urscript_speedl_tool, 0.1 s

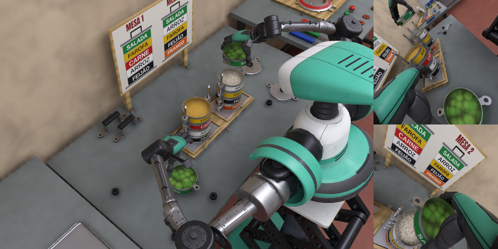R 198 928 1134, -5 100 7, -73 -8 68, 96, tips 15 -10 122, 21 114 119, 3 110 123, -13 108 121, -28 105 101. L -22 1080 753, 5 99 9, -46 10 -88, 96, tips 15 31 112, 21 -124 112, 4 -124 114, -13 -125 110, -29 -118 91. Base. Camera 1201, 0 76 65, 100 0 0

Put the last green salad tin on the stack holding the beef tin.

speedl(in_tool([0.035, 0.006, 0.026, 0.03, 0.03, -0.09]), a=5) # right
rq_move(11) # right
set_thumb([0.000, 0.000, 0.000]) # right
set_index([0.000, 0.000, 0.000]) # right
set_middle([0.000, 0.000, 0.000]) # right
set_ring([0.000, 0.000, 0.000]) # right
set_little([0.000, 0.000, 0.000]) # right
speedl(in_tool([0.067, 0.057, 0.119, 0.00, 0.01, 0.53]), a=5) # left
rq_move(0) # left
set_thumb([0.000, 0.000, 0.000]) # left
set_index([0.000, 0.000, 0.000]) # left
set_middle([0.000, 0.000, 0.000]) # left
set_ring([0.000, 0.000, 0.000]) # left
set_little([0.000, 0.000, 0.000]) # left
set_base([0.000, 0.000, 0.00])
